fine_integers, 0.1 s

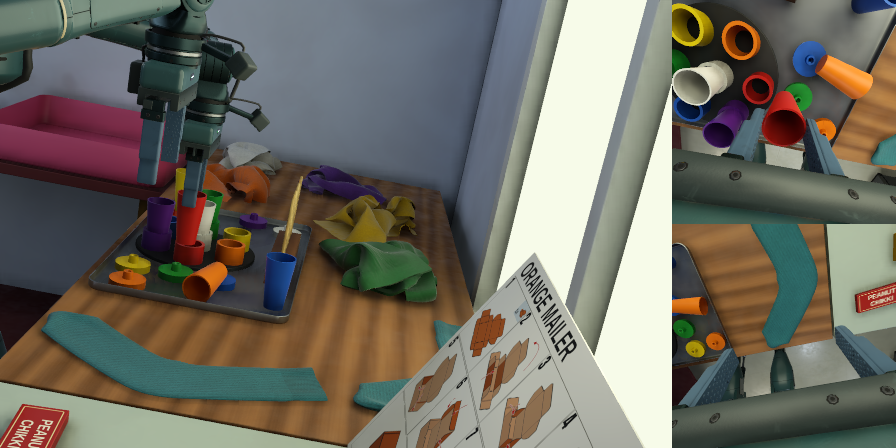R 407 -229 1033, 0 0 -100, 0 -100 0, 110. L 404 90 912, -1 0 -100, 1 -100 0, 44. Base. Camera 610 -1282 1292, 2 96 -27, 98 3 18
40730,-22931,103295,-31407,6,6,11000,40363,8988,91248,31405,213,-87,4431,0,0,0

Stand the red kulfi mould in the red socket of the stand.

40738,-22902,103311,-31415,7,3,11000,40569,12203,91448,31436,217,-140,4169,-16,-9,-1
